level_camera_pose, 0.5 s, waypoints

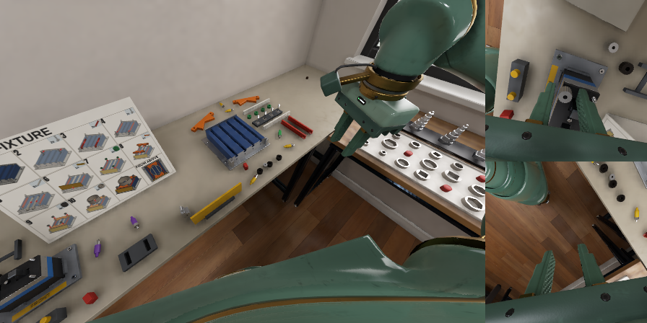R 217 255 244, 0 100 0, -22 0 98, 34. L -566 453 -42, 0 100 0, -70 1 71, 31. Base. Camera 552, 0 80 61, 100 0 0
R554564311500600500478500598034 L358613240500600500430501571031 B500500500

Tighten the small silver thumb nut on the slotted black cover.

L359613239501600499403501477023
